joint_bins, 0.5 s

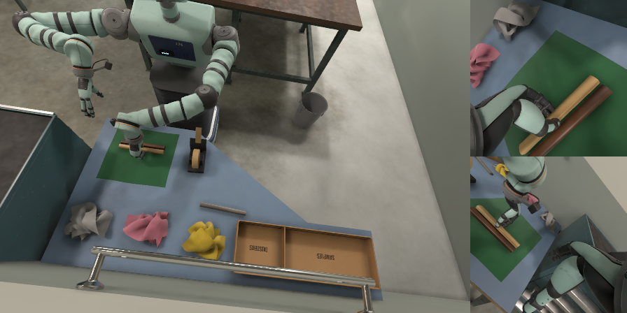R joints 70 87 -34 139 100 -102 103, 471 -236 147, 0 0 -100, 100 0 0, 81, tips 13 -10 103, 18 89 104, 3 90 105. L joints 105 20 -79 64 113 -97 98, 572 -63 19, -50 -2 -87, -87 -3 50, 12, tips 13 -29 104, 18 -53 105, 4 -54 105. Torso joints 118. Base. Camera 961 297 875, -44 5 -90, -12 99 11

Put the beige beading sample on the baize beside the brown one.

128 128 128 128 128 128 128 255 128 128 128 128 128 128 128 128 128 129 128 129 126 130 126 127 49 127 141 132 129 119 131 128 122 129 128 128 128 128
